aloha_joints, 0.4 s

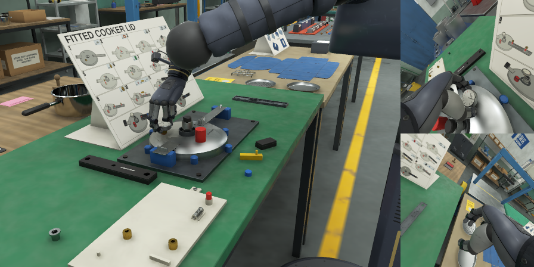R joints 85 102 -77 124 -100 61 -154, 418 -436 312, 0 0 -100, 100 0 0, 40, tips 15 19 124, 24 75 125, 6 74 125, -10 40 66, -21 39 60. L joints 60 39 -83 93 45 -110 146, 504 283 72, 0 0 -100, 4 -100 0, 40, tips 15 -16 125, 24 -72 126, 7 -71 126, -10 -40 66, -22 -39 59. Torso joints 815. Camera -137 1005 457, 53 -75 -39, -82 -58 -1
[1.044, 0.676, -1.447, 1.625, 0.794, -1.928, 2.543, 0.42, 0.015, -0.016, 0.125, 0.024, -0.072, 0.126, 0.007, -0.071, 0.126, -0.010, -0.040, 0.066, -0.022, -0.039, 0.059, 1.480, 1.781, -1.350, 2.169, -1.750, 1.073, -2.690, 0.42, 0.015, 0.019, 0.124, 0.024, 0.075, 0.125, 0.006, 0.074, 0.125, -0.010, 0.040, 0.066, -0.021, 0.039, 0.060, 0.815]

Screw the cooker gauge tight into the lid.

[1.043, 0.674, -1.446, 1.622, 0.797, -1.929, 2.544, 0.23, 0.017, -0.042, 0.119, 0.023, -0.060, 0.123, 0.006, -0.062, 0.122, -0.010, -0.040, 0.063, -0.021, -0.039, 0.056, 1.480, 1.780, -1.349, 2.171, -1.750, 1.074, -2.688, 0.42, 0.015, 0.019, 0.124, 0.024, 0.075, 0.125, 0.006, 0.074, 0.125, -0.010, 0.040, 0.065, -0.021, 0.039, 0.060, 0.815]
